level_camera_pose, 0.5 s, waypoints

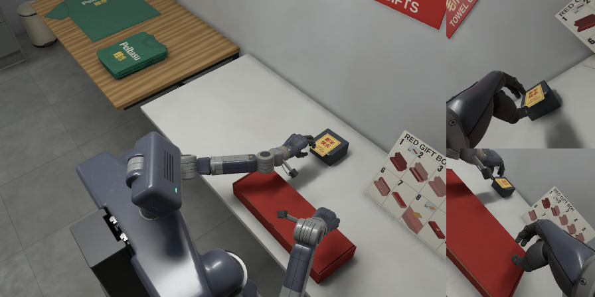R 232 1205 709, 8 99 11, 58 -14 81, 26, tips 15 27 125, 24 67 125, 6 68 125, -10 40 66, -21 39 60. L 254 1254 1101, 51 76 40, -59 65 -48, 25, tips 15 -27 124, 23 -67 126, 6 -67 126, -10 -40 66, -21 -39 60. Base. Camera 1382, -5 74 67, 100 7 0
R558801427508599511558486581026t500500500i500500500m500500500r500500500l500500500 L563813525551576540441565452025t500500500i500500500m500500500r500500500l500500500 B500500500

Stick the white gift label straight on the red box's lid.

Rr500500499 L571824532556570545445571456025
